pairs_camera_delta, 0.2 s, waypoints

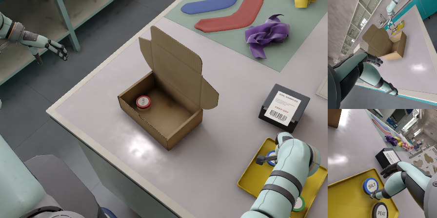R 333 127 929, 7 55 84, 26 -82 51, 54, tips 13 6 105, 17 74 106, 3 73 106. L -362 -161 1031, 26 55 79, -96 14 22, 78, tips 13 6 105, 17 -85 105, 4 -84 105. Base. Camera 924, -6 -57 -82

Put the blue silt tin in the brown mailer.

R: position x=-2 y=+4 z=-1 rotation rx=+0.1 ry=+0.6 rz=+0.1 grip=+23 thumb thumb_x=+0 thumb_y=-11 thumb_z=-1 index index_x=+0 index_y=+11 index_z=-1 middle middle_x=+0 middle_y=+12 middle_z=-1 | L: position x=+0 y=+0 z=-1 thumb thumb_x=+0 thumb_y=+0 thumb_z=+0 middle middle_x=+0 middle_y=+0 middle_z=+0 | base forward=+0 left=+0 turn_left=+0.0
